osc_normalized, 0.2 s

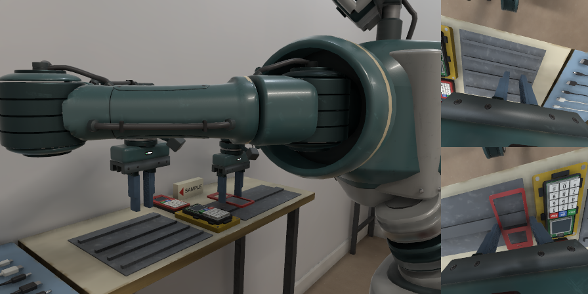R 425 -90 43, 0 0 -100, 0 100 0, 59. L 404 224 105, 0 0 -100, 0 100 0, 21. Base. Camera -150 642 341, 63 -76 -17, -76 -65 2

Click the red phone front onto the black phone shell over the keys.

[0.003, 0.256, 0.029, 0.000, 0.000, 0.000, 0.01, -0.001, 0.005, 0.000, 0.000, 0.000, 0.000, 0.62, 0.000, 0.000, 0.000]
